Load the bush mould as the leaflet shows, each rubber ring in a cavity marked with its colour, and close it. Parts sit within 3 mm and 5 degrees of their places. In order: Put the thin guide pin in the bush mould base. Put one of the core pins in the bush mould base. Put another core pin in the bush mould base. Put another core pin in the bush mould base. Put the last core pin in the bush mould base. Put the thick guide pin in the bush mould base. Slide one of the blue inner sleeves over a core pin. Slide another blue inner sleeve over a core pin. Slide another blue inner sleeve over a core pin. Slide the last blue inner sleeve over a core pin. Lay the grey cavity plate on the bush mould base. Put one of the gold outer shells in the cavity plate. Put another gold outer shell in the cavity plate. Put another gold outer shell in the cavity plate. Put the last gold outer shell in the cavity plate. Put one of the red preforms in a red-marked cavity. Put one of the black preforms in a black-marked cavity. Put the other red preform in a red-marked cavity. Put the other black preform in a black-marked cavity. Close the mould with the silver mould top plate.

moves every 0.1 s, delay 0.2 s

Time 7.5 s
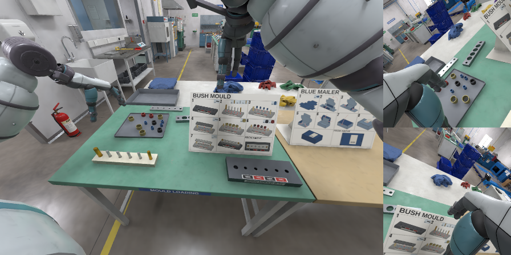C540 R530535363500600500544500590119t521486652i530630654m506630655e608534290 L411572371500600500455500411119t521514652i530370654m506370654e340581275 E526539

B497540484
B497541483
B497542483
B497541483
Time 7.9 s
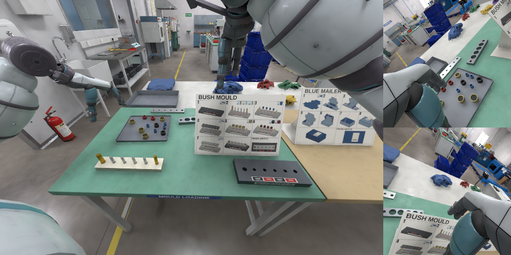C540 R530535363500600500544500590119t521486652i530630654m506630655e609534290 L411572371500600500455500411119t521514652i530370654m506370654e341581275 E526539

B497540484
B497539484
B497538485
B497536485
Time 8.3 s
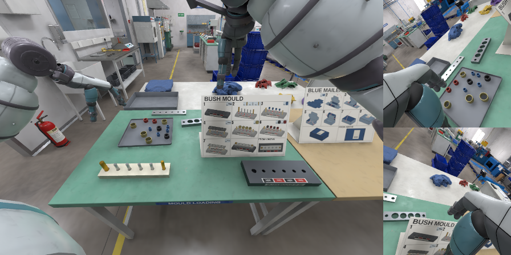C540 R530535363500600500544500590119t521486652i530630654m506630655e609534290 L411572371500600500455500411119t521514652i530370654m506370654e341581275 E526539

B497534486
B497531487
B498528489
B498524490
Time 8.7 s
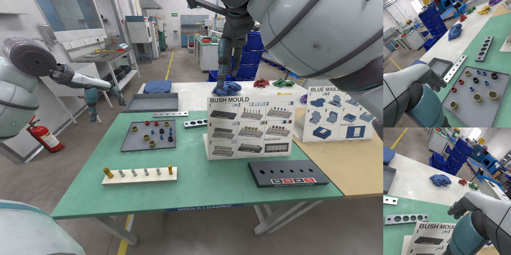C540 R530535363500600499544500590119t521486652i530630654m506630655e609534290 L411572371500600500455500411119t521514652i530370654m506370654e341581275 E526539

B499521492
B499517493
B499513495
B499509496
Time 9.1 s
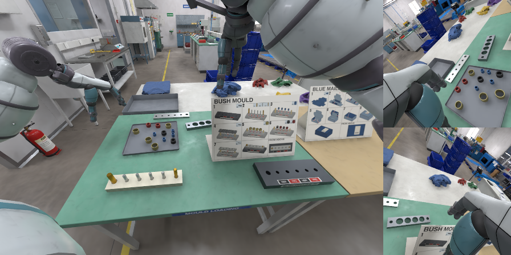C540 R530535363500600499544500590119t521486652i530630654m506630655e608534290 L411572371500600500455500411119t521514652i530370654m506370654e339581276 E526539

hold
hold
hold
hold
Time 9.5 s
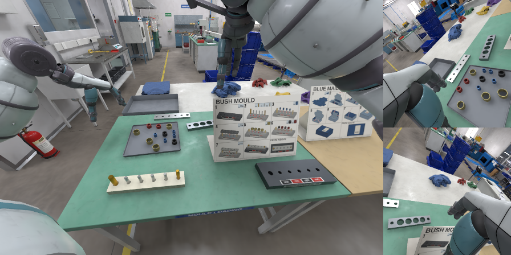C540 R530535363500600499544500590119t521486652i530630654m506630655e608534290 L411572371500600500455500411119t521514652i530370654m506370654e340581276 E526539

hold
hold
hold
Ri498500500m500488500
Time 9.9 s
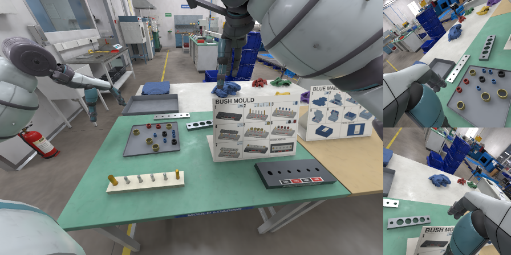C540 R530535363500600499544500590119t521486652i530630654m506630655e607534290 L411572371500600500455500411119t521514652i530370654m506370654e339581276 E526539

Ri495500500m500458491
Ri493500499m501433464
Ri494500499m503441446
Rm501468454
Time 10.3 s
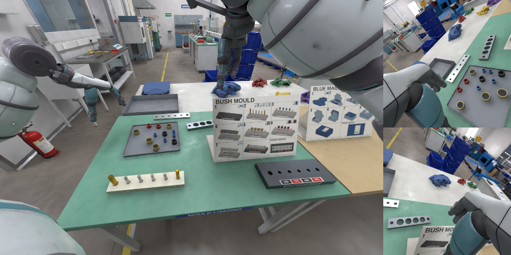C540 R530535363500600499544500590115t521486652i528629654m506614654e607534290 L411572371500600500455500411119t521514652i530370654m506370654e339581276 E526539

Rm500491478
Rm501497491
Rm501500494
Rm501500495
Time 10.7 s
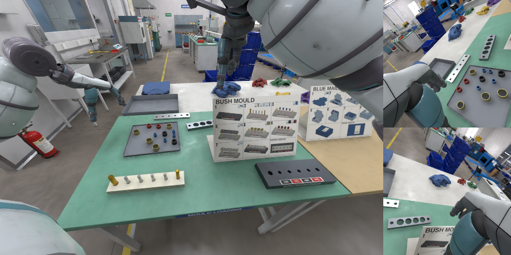C540 R530535363500600499544500590085t521486652i522629653m508555599e607534290 L411572371500600500455500411119t521514652i530370654m506370654e339581276 E526539

hold
hold
R496503496500499500500t500501500i499493502e504493497
R491506492500497500500t500504501i499488502e509486493
R487512487500495500500t500507501i500486501e512480490
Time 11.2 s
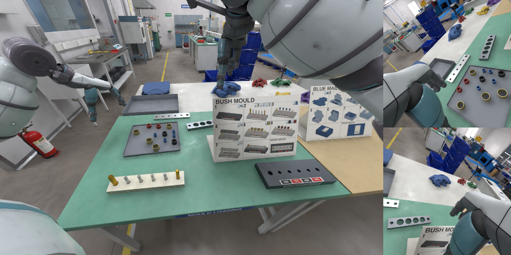C540 R530535363500600499544500590085t521486652i522629653m509554593e607534290 L411572371500600500455500411119t521514652i530370654m506370654e339581276 E526539

R484518484500494500500t500509501i500488500e514479488
R481526480500493500500t500511501i500490500e513480488
R478529479500493501500t500511500i500490500e511481489
R477531478500493501500t500511500i500489500e508478490
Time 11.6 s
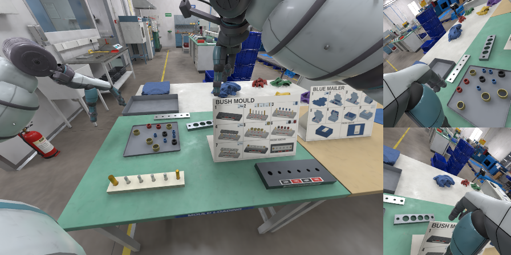C540 R526540359501600500539500592070t522493653i521614654m509554593e611527286 L411572371500600500455500411119t521514652i530370654m506370654e339581276 E526539

R478532478500492501500t500511500i500489500e506488493
R478532478500492501500t500511500i500489500e502504499
R479532479500492501500t500511500i501489500e499515503
R479533479499493500500t500510500i501489500
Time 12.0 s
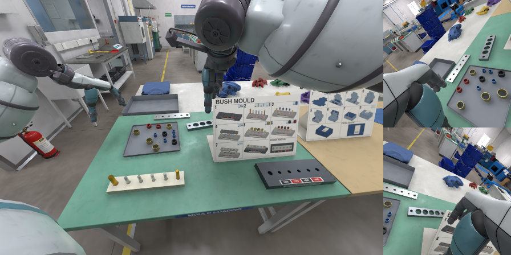C540 R517553350501600500529500596050t522507653i521601654m509554593e615520283 L411572371500600500455500411119t521514652i530370654m506370654e339581276 E526539

R479533479499493500500t500510500i501496500
R478534479500493501500t499510500i500496500
R478534479500492501500t500510500i500497500
R479534479500492500500t500501500m500500499e493516506
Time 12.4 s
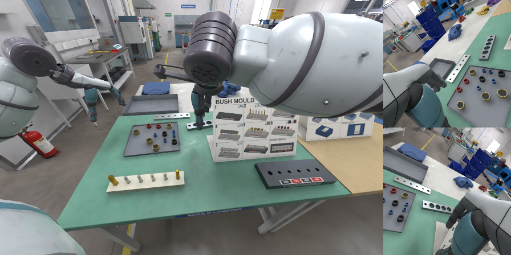C540 R508566342501600500519500598031t522520653i522588654m509554593e613526284 L411572371500600500455500411119t521514652i530370654m506370654e339581276 E526539

R479533479500493500500t501510498i502486498m500500497
R479533479500493500500t500501500i500499500m499500500
R479534480499493500500t500503500i500499500m500500501
R480535480499493500500i499506501
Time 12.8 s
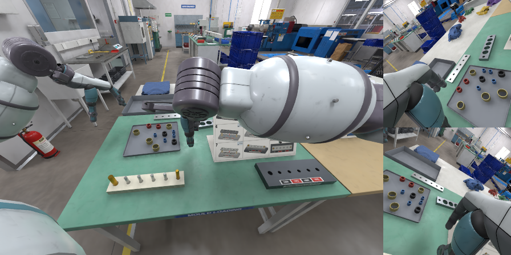C540 R501578334501600500510500599023t521527653i523586654m509554593e611533287 L411572371500600500455500411119t521514652i530370654m506370654e339581276 E526539

R481535480500493501500e492520505
R483532482500494501500
R485527485500495500500
R489522490500496500500
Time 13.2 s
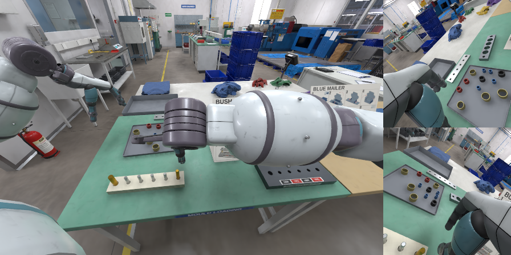C540 R491593325501600500499500600019t522530653i523584655m509554593e607542290 L411572371500600500455500411119t521514652i530370654m506370654e339581276 E526539

R493516494
R497509497
hold
hold
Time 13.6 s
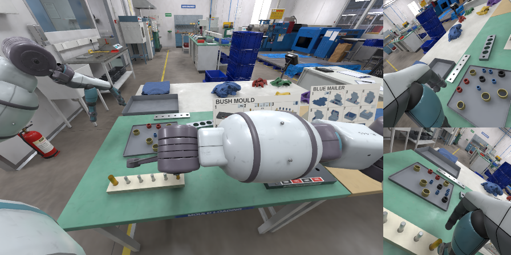C540 R487602320501600500494500600019t522530653i523585655m509554593e605548291 L411572371500600500455500411119t521514652i530370654m506370654e339581276 E526539

R501509499499499500500t500503500i500499500
R502517498t500506500i501496500e503508497
R502522498e503511497
R501518499t499505500i500496500e501509498
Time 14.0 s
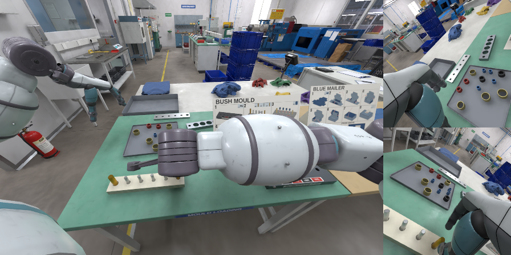C540 R486605320500600499493501600017t522532653i523584655m509554593e604549291 L411572371500600500455500411119t521514652i530370654m506370654e339581277 E526539

R500511500t500504500i500496500
Rt500504500i500496500
Rt500504500i500496500
R500500500t500504500i501496500
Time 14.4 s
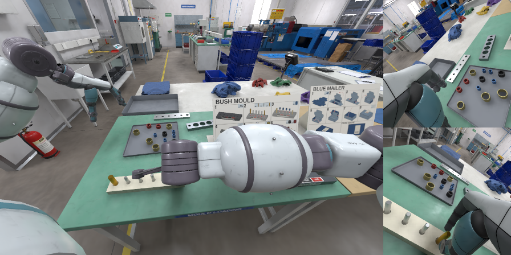C540 R487611319500600499493501600008t522538653i523579655m509554593e605553290 L411572371500600500455500411119t521514652i530370654m506370654e339581276 E526539

Rt500504500i501496500
R500500500t500504500i501496500
R500496500t500502500i500496500
R500491500t500503499i500497499m500500499
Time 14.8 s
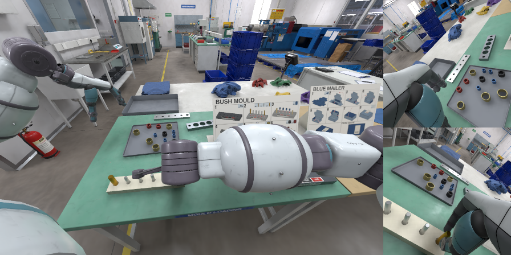C540 R487611319500600499493501600002t522542653i524575655m509554593e605553290 L411572371500600500455500411119t521514652i530370654m506370654e339581276 E526539

R500485500t501508497i501493497m500500496
R502482500t501512496i502490496
R511483501m500500496e512489494
R524486502m500500496e524488485
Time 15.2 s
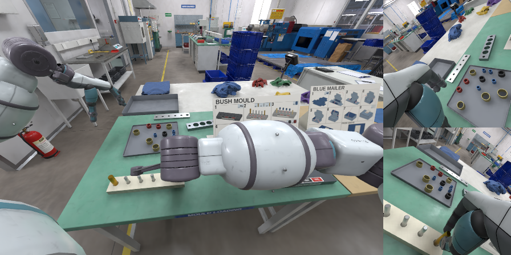C540 R487608319500600499493501600001t522543653i524573655m509554592e605552290 L411572371500600500455500411119t521514652i530370654m506370654e339581276 E526539

R539490502i501490497m500500496e537490474
R549491503m500500496e545491465
R554494503m500500496e549493458
R556495504e549494453
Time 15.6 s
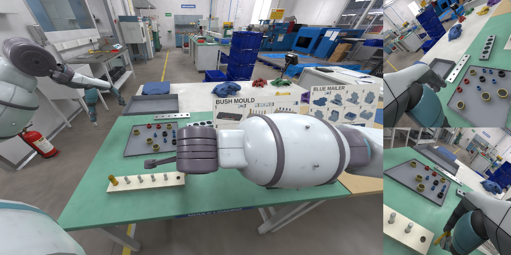C540 R498602320500600499493501600000t522544653i524573654m509554586e613547285 L411572371500600500455500411119t521514652i530370654m506370654e339581276 E526539

R556496504m500500496e547495450
R556496504e542495449
R556497503e538495448
R556498503m500501498e536495446
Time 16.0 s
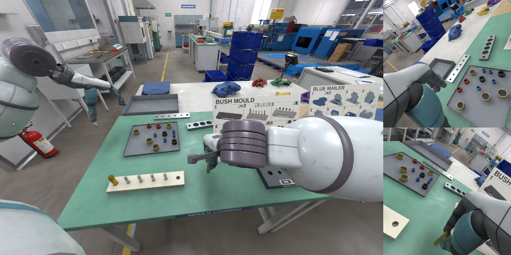C540 R520600321500600499493501600000t522544653i524573654m509555581e632545266 L411572371500600500455500411119t521514652i530370654m506370654e339581276 E526539

R556498504e532495446
R556498504e527496447
R556499504e524496448
R556499504e520497450
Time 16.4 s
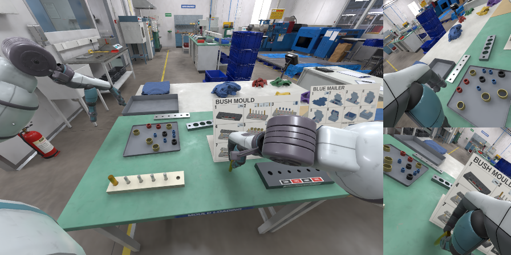C540 R542599323500600499493501600000t522544653i524573654m509556579e646543245 L411572371500600500455500411119t521514652i530370654m506370654e339581276 E526539

R556500504e517497452
R556499503e514498453
R556500503e512497455
R556500504e509497460
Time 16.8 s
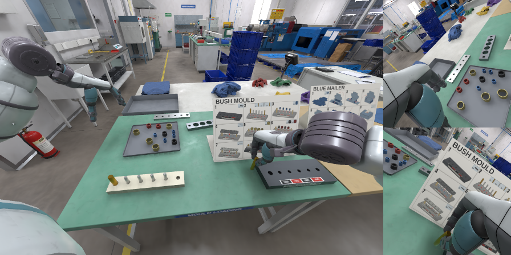C540 R562599324500600499493501600000t522544653i524573654m509556579e654541224 L411572371500600500455500411119t521514652i530370654m506370654e339581276 E526539

R556501504e506498465
R556501504e505499467
R556500504e504500469
R555502503e503499473
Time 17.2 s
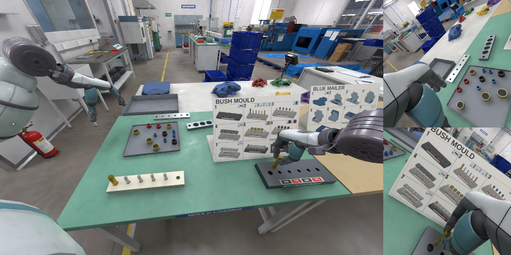C540 R588599325499600499493501600000t522544653i524573654m509556579e658541208 L411572371500600500455500411119t521514652i530370654m506370654e339581276 E526539

R555502503501501499500e502499476
R556502503e501498480
R556503504
R555504504
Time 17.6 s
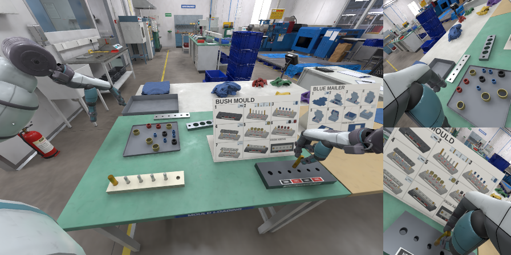C540 R610600326500600500493500600000t522544653i524573654m509556579e659540196 L411572371500600500455500411119t521514652i530370654m506370654e339581276 E526539

R550505503
R543506502
R531507502
R520507502
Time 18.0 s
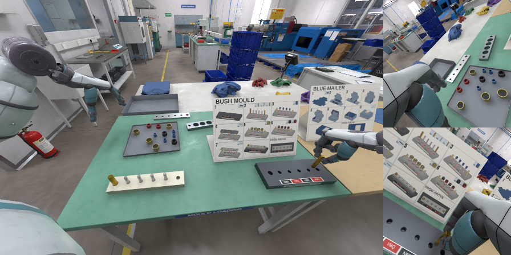C540 R631602327500600500493500600000t522544653i524573654m509556579e659541191 L411572371500600500455500411119t521514652i530370654m506370654e339581276 E526539

R510505501
hold
hold
hold
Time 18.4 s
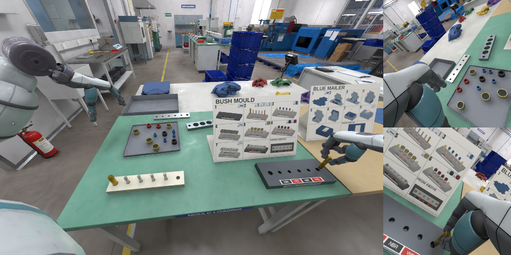C540 R639604328500600500493500600000t522544653i524573654m509556579e659542190 L411572371500600500455500411119t521514652i530370654m506370654e339581276 E526539

R498500498
R497502497501500501500
R497502497
R499503498
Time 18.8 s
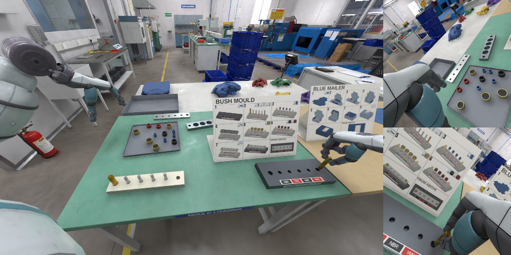C540 R638604327500600500493500600000t522544653i524573654m509556579e659542189 L411572371500600500455500411119t521514652i530370654m506370654e339581276 E526539

R500504500
R500507500
R500508500e500499501
R500509500
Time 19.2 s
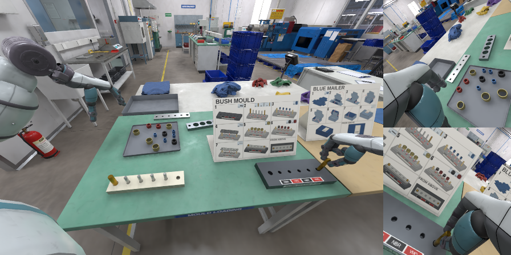C540 R638606327499600501493499600000t522544653i524573654m509556579e659543188 L411572371500600500455500411119t521514652i530370654m506370654e339581277 E526539

R500508500
R500507500
R500504500
hold
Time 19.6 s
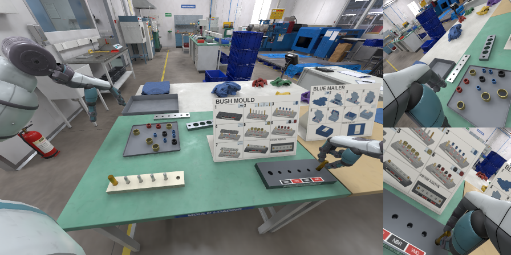C540 R638609327499600501493499600000t522544653i524573654m509556579e659543189 L411572371500600500455500411119t521514652i530370654m506370654e339581276 E526539

hold
hold
R500500500t500505499i501495499
R500501500t501500500i500499500
Rt500499500i500501500
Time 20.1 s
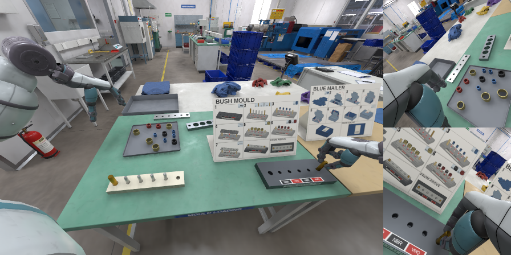C540 R638610327499600501493499600000t522544653i524573654m509556579e659543189 L411572371500600500455500411119t521514652i530370654m506370654e339581276 E526539

R500500500
R500496500t500499500i500501500
R498494500i500501500
R488492499t500495500i499505500m500500501
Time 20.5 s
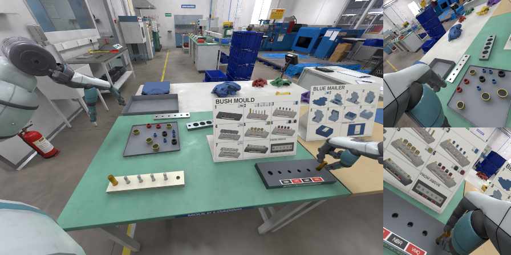C540 R638610327499600501493499600003t522542653i524575655m509556579e659543189 L411571371500600500455500411119t521514652i530370654m506370654e339581276 E526539

R475492498t500491500i499509500m500500502
R461493497t500491500m500499509
R451494497m500499506e500497508
R446496497m500499509e500497512
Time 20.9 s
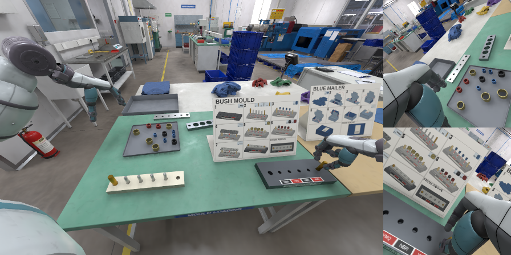C540 R631607327499600501493499600012t522536653i523581655m509556580e659543189 L411571371500600500455500411119t521514652i530370654m506370654e339581277 E526539

R445496497m500500507e499498517
R444498496e499501519
R444497497e499502521
R444498497e498501526
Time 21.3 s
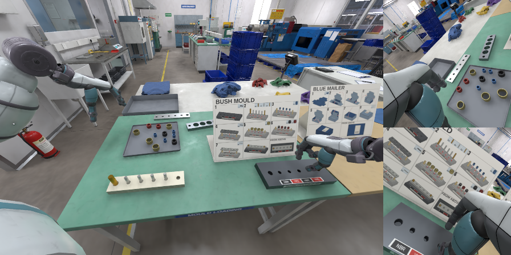C540 R613606326500600501494499600017t522532653i523584655m509554590e659542193 L411572371500600500455499411119t521514652i530370654m506370654e339581276 E526539

R444497497
R444498496
R444499496499499501500
R445499497e493503538
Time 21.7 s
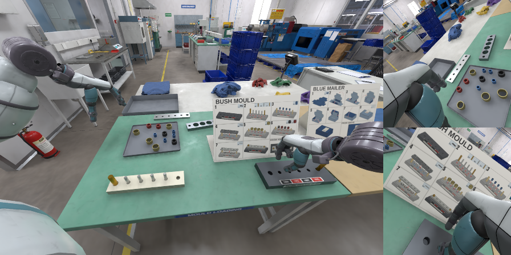C540 R587605324500600501494499600017t522532653i523584655m509554592e659543203 L411572371500600500455499411119t521514652i530370654m506370654e339581277 E526539

R445499497e491502541
R444499497e488502545
R443499497e485504548
R444499497e482505550
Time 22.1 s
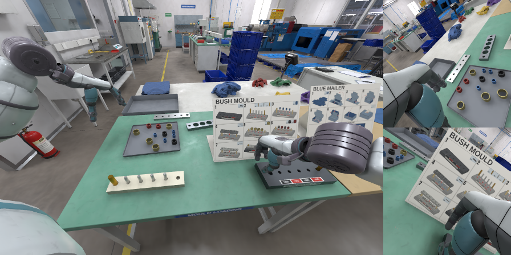C540 R565604323499600500493500600017t522532653i523584655m509554592e656545218 L411572371500600500455499411119t521514652i530370654m506370654e339581277 E526539

R444499496e479505551
R444500496e475505553
R444500496e471505554
R444500497e466504555
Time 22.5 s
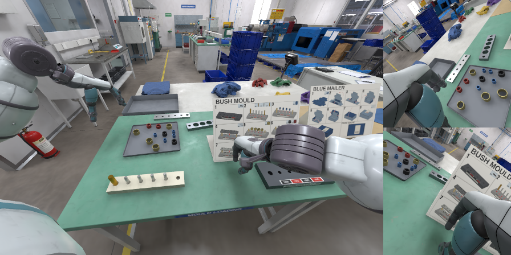C540 R543604322499600500493500600017t522532653i523584655m509554592e649546238 L411572371499600500455499411119t521514652i530370654m506370654e339581276 E526539

R444500497
R444500496
R444501496e456505551
R444501496e453503549
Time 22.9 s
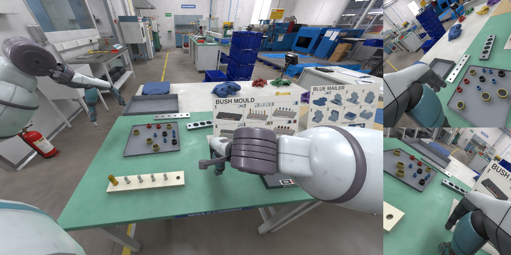C540 R520604320499600500493500600017t522532653i523584655m509554592e637548260 L411572371499600500455499411119t521514652i530370654m506370654e339581277 E526539

R444501496e451503546
R444501496499500500500e448506543
R446502496e447506539
R450503497e450505533
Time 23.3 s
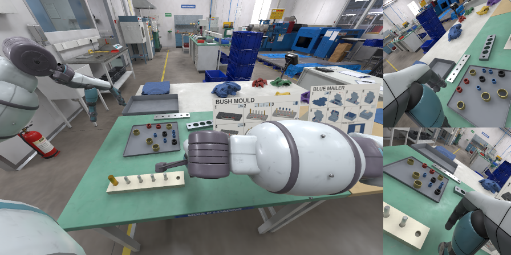C540 R498604319500600500493500600017t522532653i523584655m509554592e619550280 L411572371499600500455499411119t521514652i530370654m506370654e339581277 E526539

R457503497
R467504497
R478505498
R489504499
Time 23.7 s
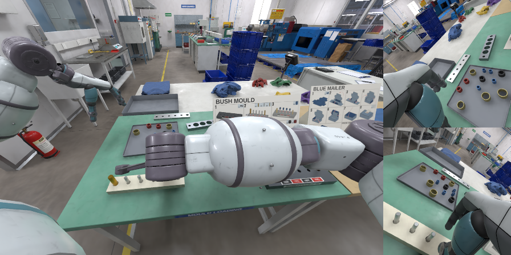C540 R479605318500600499493501600017t522532653i523584655m509554592e599552294 L411572371500600500455499411119t521514652i530370654m506370654e339580276 E526539

hold
hold
hold
hold
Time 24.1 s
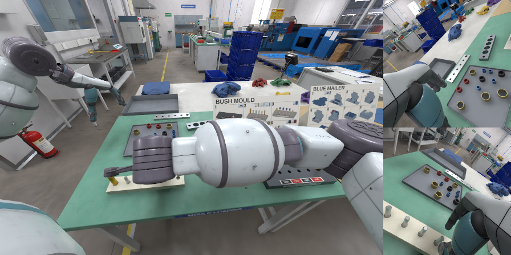C540 R474606318500600499493501600017t522532653i523584655m509554592e592554297 L411572371500600500455500411119t521514652i530370654m506370654e339581276 E526539

R500508501t500503500i500497500
R501517502t500505500i500495500
R501521502e501508498
R501517501t500504500i501495500
